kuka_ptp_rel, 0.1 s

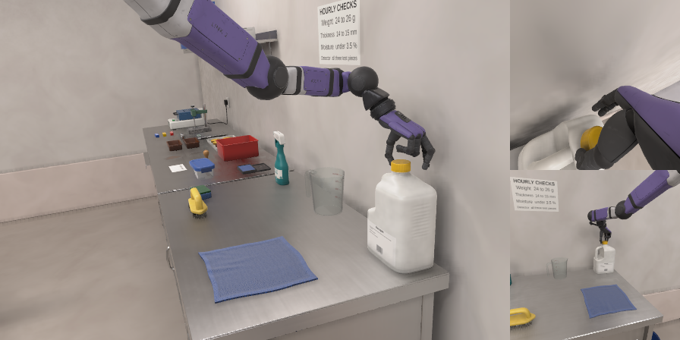R joints -26 47 42 77 -53 1, 622 99 268, 0 1 -100, 61 -79 -1, 68, tips 16 7 122, 24 90 122, 6 90 123, -9 31 78, -18 32 70. Torso joints 594. Base. Camera -23 -741 579, 26 92 -29, 95 -30 -8

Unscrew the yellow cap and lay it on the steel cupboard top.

PTP_REL {A1 -0.01, A2 0.08, A3 -0.13, A4 -0.08, A5 0.01, A6 0.11}
GRIP(69.7)
